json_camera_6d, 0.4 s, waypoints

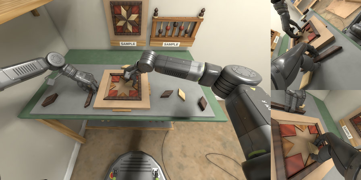R -28 -50 624, 1 62 78, -69 -56 46, 31, tips 15 23 124, 24 69 125, 6 69 125, -10 42 56, -22 41 51. L -265 5 608, 0 62 79, -100 -2 1, 24, tips 15 -27 125, 24 -66 125, 6 -66 125, -10 -40 66, -21 -39 59. Base. Head 1 47. Camera 517, 0 -62 -78
{"right": {"position": [-0.028, -0.050, 0.624], "rotation": [-0.723, 0.548, -0.421, -0.691, -0.562, 0.455], "gripper": 0.031, "thumb": [0.015, 0.023, 0.124], "index": [0.024, 0.069, 0.125], "middle": [0.006, 0.069, 0.125], "ring": [-0.010, 0.042, 0.056], "little": [-0.022, 0.041, 0.051]}, "left": {"position": [-0.265, 0.005, 0.608], "rotation": [-0.020, 0.785, -0.619, -1.000, -0.018, 0.009], "gripper": 0.024, "thumb": [0.015, -0.027, 0.125], "index": [0.024, -0.066, 0.125], "middle": [0.006, -0.066, 0.125], "ring": [-0.010, -0.040, 0.066], "little": [-0.021, -0.039, 0.059]}, "base": [0.000, 0.000, 0.000], "head": [0.013, 0.824]}

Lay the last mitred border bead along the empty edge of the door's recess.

{"right": {"position": [-0.028, -0.051, 0.623], "rotation": [-0.723, 0.548, -0.421, -0.691, -0.562, 0.455], "gripper": 0.037, "thumb": [0.015, 0.020, 0.124], "index": [0.024, 0.072, 0.125], "middle": [0.006, 0.073, 0.126], "ring": [-0.011, 0.042, 0.056], "little": [-0.021, 0.041, 0.052]}, "left": {"position": [-0.264, 0.005, 0.607], "rotation": [-0.008, 0.784, -0.621, -1.000, -0.003, 0.009], "gripper": 0.002, "thumb": [0.015, -0.032, 0.125], "index": [0.024, -0.063, 0.125], "middle": [0.006, -0.062, 0.125], "ring": [-0.010, -0.040, 0.066], "little": [-0.021, -0.039, 0.059]}, "base": [-0.001, 0.000, 0.000], "head": [0.015, 0.818]}
